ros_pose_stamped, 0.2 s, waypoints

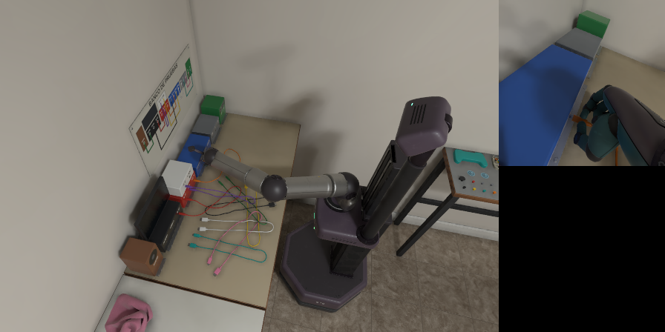R 726 -108 31, 34 0 -94, -1 -100 0, 0, tips 17 37 106, 19 56 109, 6 45 63, -10 43 56, -22 42 51. Base. Camera 287 805 1220, 14 -61 -78, -97 -23 0
pose: {position: {x: 0.7260, y: -0.1077, z: 0.0313}, orientation: {x: 0.985, y: -0.004, z: 0.173, w: 0.001}}
gripper: {position: 0.0000}
thumb: {thumb_x: 0.0171, thumb_y: 0.0371, thumb_z: 0.1061}
index: {index_x: 0.0185, index_y: 0.0556, index_z: 0.1086}
middle: {middle_x: 0.0065, middle_y: 0.0451, middle_z: 0.0631}
ring: {ring_x: -0.0104, ring_y: 0.0427, ring_z: 0.0560}
little: {little_x: -0.0224, little_y: 0.0421, little_z: 0.0510}
base: {forward: 0.0000, left: 0.0000, turn_left: 0.000}

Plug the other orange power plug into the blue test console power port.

pose: {position: {x: 0.7325, y: -0.1087, z: 0.0320}, orientation: {x: 0.984, y: -0.013, z: 0.177, w: 0.002}}
gripper: {position: 0.0004}
thumb: {thumb_x: 0.0225, thumb_y: 0.0652, thumb_z: 0.0833}
index: {index_x: 0.0261, index_y: 0.0282, index_z: 0.0833}
middle: {middle_x: 0.0065, middle_y: 0.0450, middle_z: 0.0629}
ring: {ring_x: -0.0105, ring_y: 0.0428, ring_z: 0.0557}
little: {little_x: -0.0221, little_y: 0.0422, little_z: 0.0509}
base: {forward: 0.0002, left: 0.0000, turn_left: -0.001}
